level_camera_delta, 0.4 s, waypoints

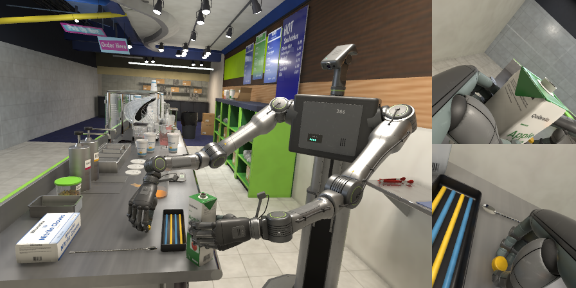R -241 536 957, 0 100 0, -18 0 -98, 18, tips 17 37 148, 25 75 150, 5 72 149, -15 68 145, -33 70 130. L -18 421 797, -69 24 68, 70 0 71, 61, tips 18 -17 148, 25 -95 149, 5 -96 149, -14 -96 145, -33 -106 130. Camera 559, 1 19 98, 100 -6 0

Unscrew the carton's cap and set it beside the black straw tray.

R500508500500500500485t504517495i499486496m500498499r500500499l500501500 L500500500500500500486t502466492i499518498m500511498r500504499l500499500
